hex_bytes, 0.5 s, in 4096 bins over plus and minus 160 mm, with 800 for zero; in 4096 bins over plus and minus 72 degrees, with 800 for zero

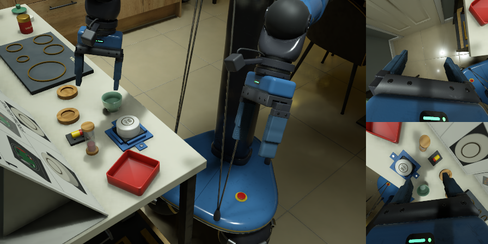R -190 492 718, -15 97 -20, -99 -16 -6, 76. L 142 457 484, -21 85 -48, -29 42 86, 94. Camera 632, 2 65 76, 100 -3 0

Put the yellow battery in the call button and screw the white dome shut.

9CC4E78E88E36D882C31074676180884682F7C5000
